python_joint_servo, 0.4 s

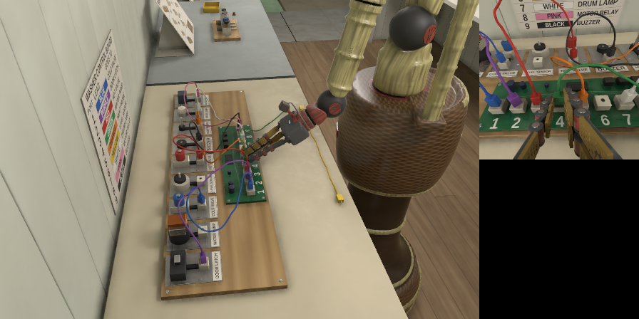R joints -43 -20 93 91 -146 41 -9, 471 270 67, 79 22 -57, 26 -97 -2, 16. Torso joints 287. Base. Camera 358 1230 807, 12 -78 -62, -99 -15 -1
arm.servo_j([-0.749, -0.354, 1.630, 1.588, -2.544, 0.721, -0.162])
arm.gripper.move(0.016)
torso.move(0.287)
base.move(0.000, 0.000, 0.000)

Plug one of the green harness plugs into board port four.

arm.servo_j([-0.750, -0.355, 1.628, 1.591, -2.542, 0.721, -0.165])
arm.gripper.move(0.027)
